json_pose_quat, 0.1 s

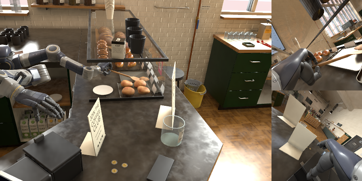R 457 -472 201, 36 -11 -93, 88 -29 38, 96, tips 15 -12 123, 21 106 124, 4 106 125, -13 107 122, -28 104 102. L 754 266 61, 51 51 -69, -36 -60 -71, 1, tips 19 -35 106, 19 -56 110, 7 -45 63, -10 -43 56, -22 -42 50. Camera 645 -1258 750, 17 86 -49, 98 -17 5
{"right": {"position": [0.457, -0.472, 0.201], "rotation": [0.155, 0.794, 0.576, 0.114], "gripper": 0.096, "thumb": [0.015, -0.012, 0.123], "index": [0.021, 0.106, 0.124], "middle": [0.004, 0.106, 0.125], "ring": [-0.013, 0.107, 0.122], "little": [-0.028, 0.104, 0.102]}, "left": {"position": [0.754, 0.266, 0.061], "rotation": [0.350, -0.877, 0.275, -0.180], "gripper": 0.001, "thumb": [0.019, -0.035, 0.106], "index": [0.019, -0.056, 0.110], "middle": [0.007, -0.045, 0.063], "ring": [-0.010, -0.043, 0.056], "little": [-0.022, -0.042, 0.050]}}

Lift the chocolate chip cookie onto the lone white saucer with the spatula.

{"right": {"rotation": [0.155, 0.794, 0.576, 0.113]}, "left": {"position": [0.752, 0.263, 0.061], "rotation": [0.352, -0.881, 0.264, -0.175], "gripper": 0.000, "thumb": [0.019, -0.052, 0.096], "index": [0.022, -0.039, 0.097], "little": [-0.022, -0.042, 0.051]}}
